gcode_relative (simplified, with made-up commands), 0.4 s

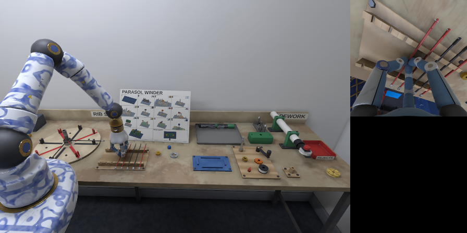R 422 -172 30, 0 0 -100, 1 -100 0, 0, tips 0 -10 146, 5 4 146, -6 4 145. Base. Camera -345 -481 681, 87 4 -49, 4 -100 -1

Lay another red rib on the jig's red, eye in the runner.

G91 G1 X-0.1 Y1.6 Z22.6 A0.0 B0.0 C0.0 S6.2
M100 (thumb) 0.0 1.7 -1.3
M100 (index) -3.4 -1.8 -2.8
M100 (middle) 3.2 -1.8 -2.2
